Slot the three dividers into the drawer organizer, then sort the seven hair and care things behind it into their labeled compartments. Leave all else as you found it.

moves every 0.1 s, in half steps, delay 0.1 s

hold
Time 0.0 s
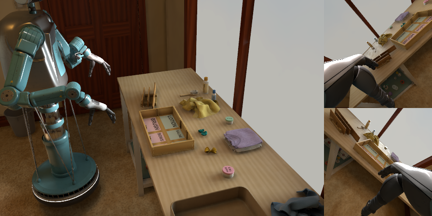C529 R413691564500600500597500523096t515488623i521606624m504606625e319647548 L394669670500600500403500477096t515512623i524395624m506394625e340661717

hold
Li501500500
Li502500500m501500500
Lm502500500
Li502500500
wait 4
B502498498
B509493492
B518487484
B526480476
B533474469
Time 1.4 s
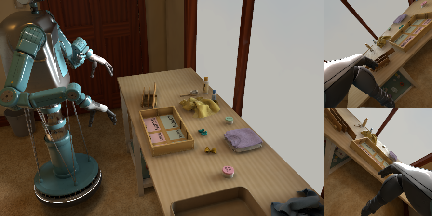C529 R416691558500600500598500519096t515488623i521606624m504606625e321647546 L400669664500600500402500481096t515512623i524395624m506394625e346661714

B539469463
B544464459
B547461456
B549460454
B550460453
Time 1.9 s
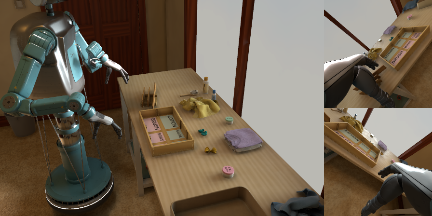C529 R427691527500600500600500504096t515488623i521606624m504606625e330647531 L427669635500600500400500496096t515512623i524395624m506394625e379661695

B549460453
B546462455
B543465459
B538470465
B532475471
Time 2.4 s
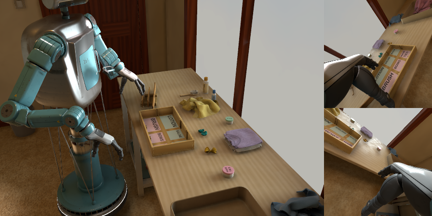C529 R432691493500600500599500487096t515488623i521606624m504606625e338647513 L452669598500600500401500513096t515512623i524395624m506394625e415661665

B524481477
B516487484
B508494492
hold
hold
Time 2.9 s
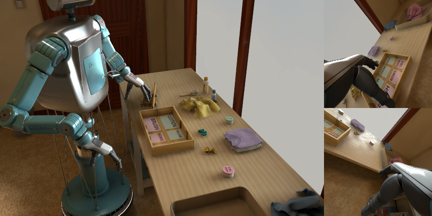C529 R433691479500600500598500480096t515488623i521606624m504606625e340647504 L459669584500600500402500520096t515512623i524395624m506394625e430661650

hold
hold
hold
hold
L500500502500502500500i500502501
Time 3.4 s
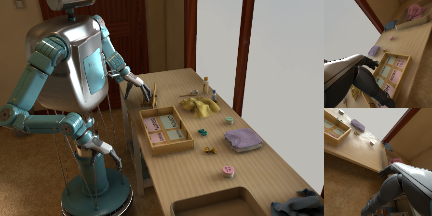C529 R433691480500600500598500480096t515488623i521606624m504606625e340647504 L459669584500600500402500520096t515512623i524395624m506394625e429661650

L502502510500508500500t500495501i500509501m500506500
L504504522500516500500t500489501i500514501m500512500
L506508536500526500500t500488501i500512500m500512500
L508510545500536500500t500487500i500510499m500512500
L508510547500538500500t500488500i500511500m500512500
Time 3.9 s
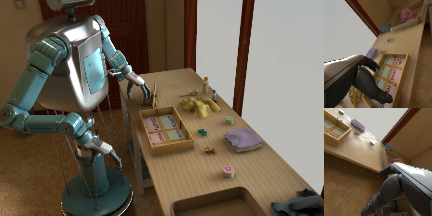C529 R433691480500600500598500480096t515488623i521606624m504606625e340647504 L460671590500600500406500534079t515501624i524409625m506405625e430662657

L508510547500538500500t500488500i500512500m500512500
L508510547500538500500t500487500i500513500m500512500
L508510549500538500500t500489500i500512500m500512500
L510510549500538500500t500490500i500512500m500512500
L510512547500538500500t500491500i500511500m500512500
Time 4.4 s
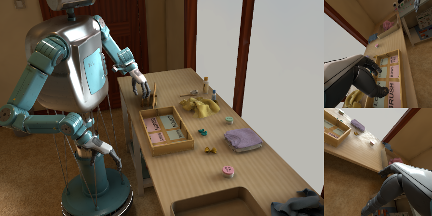C529 R433691480500600500598500480096t515488623i521606624m504606625e340647504 L462673603501600500424500565043t515483624i524427625m506424625e432660680

L508512547500538502500t500491500i500505500m500511500
L508510549500538502500t500490500i500504500m500505500
L508510549500538500500t500496500i500502500m500504500
L508512547500538500500t500496500
L508512547500538500500t500497499i500502499m500503499
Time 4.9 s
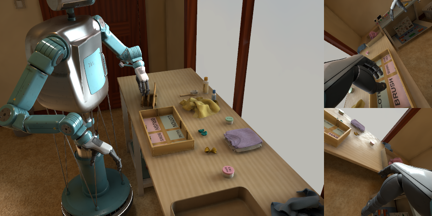C529 R433691480500600500598500480096t515488623i521606624m504606625e340647504 L464676616501600500452500588021t515472625i524436625m506436626e432651701

L508510547500538500500t501490497i499505498m500505498
L508510549500538500500t500499500i500500501m501500500
L508510549500540502500i500499501
L508510547500540502500
L508510547500538500500
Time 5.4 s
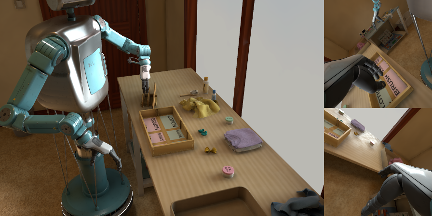C529 R433691480500600500598500480096t515488623i521606624m504606625e340647504 L467679629500600500486500599016t515469624i524437626m507437625e432638715

L508512547500538500500
L508510547500540500500
L508510547498540502500
L508512547498538502500
L508512547500538500500
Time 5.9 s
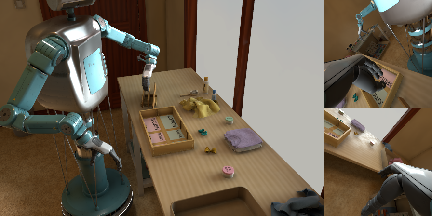C529 R433691480500600500598500480096t515488623i521606624m504606625e340647504 L469682642499600499522501598017t515469624i524437626m507437625e433632720

L508510549500540500500
L508510549500540502500
L508510547500538502500
L510512547498538502500
L510512547498538502500
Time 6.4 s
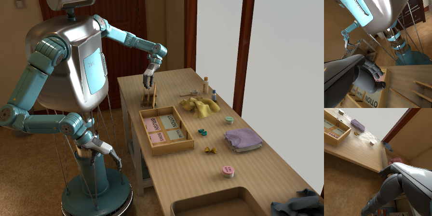C529 R433691480500600500598500480096t515488623i521606624m504606625e340647504 L471684655498600498555502584017t515469624i524437626m507437625e435630719

L508510547500538500500
L508510547500540500500
L508510547500540502500
L510510547500538502500
L510512547500538500500
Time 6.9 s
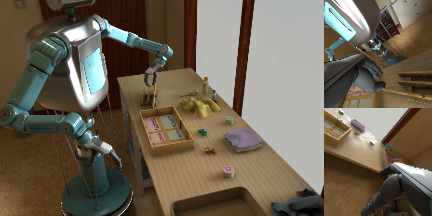C529 R433691480500600500598500480096t515488623i521606624m504606625e340647504 L473687667496600498581504559017t515469624i524437626m507437625e439630717

L508510547500538500500
L508510547500538502500e515490493
L508510547500538502500e520480497
L510512547498538500500e520474499
L510514545498538500500e518478497
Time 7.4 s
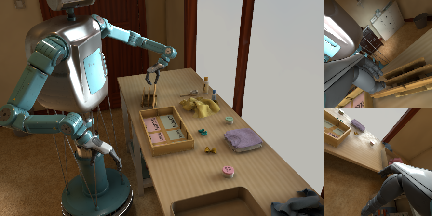C529 R433691480500600500598500480096t515488623i521606624m504606625e340647504 L476690680494600499596506527017t515469624i524437626m507437625e443628715

L507518539500540502500e519484493
L506524534500538502500e515492491
L505538528500524500500
L504550522500510500500
L502544514
